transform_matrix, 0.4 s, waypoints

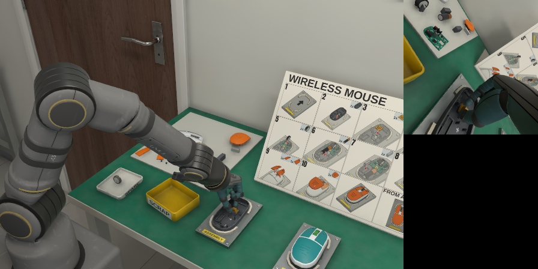R 421 -234 28, -3 -19 -98, 100 -6 -2, 4, tips 13 27 105, 13 52 105, 6 37 56. Base. Camera -257 -627 756, 68 48 -55, 56 -83 -2
matrix: 0.059 0.998 -0.028 0.421 0.980 -0.064 -0.188 -0.234 -0.189 -0.016 -0.982 0.028; gripper: 0.004; thumb: 0.013 0.027 0.105; index: 0.013 0.052 0.105; middle: 0.006 0.037 0.056
base: 0.000 0.000 0.000

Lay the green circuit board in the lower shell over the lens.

matrix: 0.060 0.998 -0.027 0.421 0.980 -0.064 -0.188 -0.234 -0.189 -0.016 -0.982 0.065; middle: 0.006 0.035 0.061
